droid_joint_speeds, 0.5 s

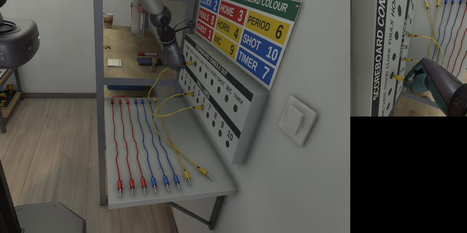R joints -3 51 10 89 -2 11 125, 681 154 273, 58 67 -46, -1 -56 -83, 0, tips 15 37 125, 16 57 126, 7 43 74, -10 40 66, -21 39 60. Torso joints 940. Base. Camera 350 -807 607, 28 81 -51, 96 -25 13

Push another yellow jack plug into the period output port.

[0.00, 0.07, 0.00, -0.17, 0.00, 0.11, -0.02, 1.00, 0.002, 0.025, -0.009, 0.007, -0.032, -0.010, 0.000, 0.000, -0.006, 0.000, 0.000, -0.006, 0.000, 0.000, -0.005, 0.000, 0.000, 0.000, 0.000]
